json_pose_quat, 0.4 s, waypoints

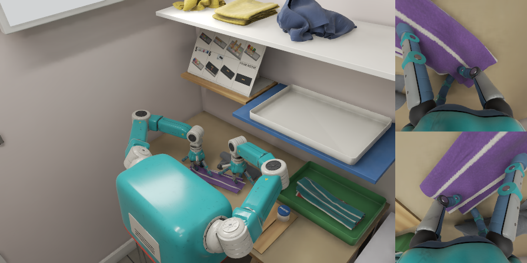R 439 69 15, -7 -2 -100, 94 32 -7, 31, tips 0 -7 123, 94 0 111, 0 38 123, -93 0 111. L 361 276 13, -8 -1 -100, -99 -15 8, 11, tips 0 -2 121, 92 0 112, 0 -27 122, -95 0 109. Base. Camera -380 -707 1153, 50 63 -59, 74 -66 -8
{"right": {"position": [0.439, 0.069, 0.015], "rotation": [0.023, -0.582, -0.812, 0.030], "gripper": 0.031, "thumb": [0.000, -0.007, 0.123], "index": [0.094, 0.000, 0.111], "middle": [0.000, 0.038, 0.123], "ring": [-0.093, 0.000, 0.111]}, "left": {"position": [0.361, 0.276, 0.013], "rotation": [0.031, 0.756, -0.653, -0.027], "gripper": 0.011, "thumb": [0.000, -0.002, 0.121], "index": [0.092, 0.000, 0.112], "middle": [0.000, -0.027, 0.122], "ring": [-0.095, 0.000, 0.109]}, "base": [0.000, 0.000, 0.000]}

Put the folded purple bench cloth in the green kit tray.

{"right": {"position": [0.436, 0.068, 0.021], "rotation": [0.027, -0.582, -0.812, 0.035], "gripper": 0.022, "thumb": [0.000, 0.000, 0.122], "index": [0.097, 0.000, 0.108], "middle": [0.000, 0.034, 0.123], "ring": [-0.096, 0.000, 0.109]}, "left": {"position": [0.359, 0.275, 0.023], "rotation": [0.033, 0.757, -0.652, -0.030], "gripper": 0.000, "thumb": [0.000, -0.014, 0.112], "index": [0.086, 0.000, 0.117], "middle": [0.000, -0.004, 0.112], "ring": [-0.087, 0.000, 0.115]}}
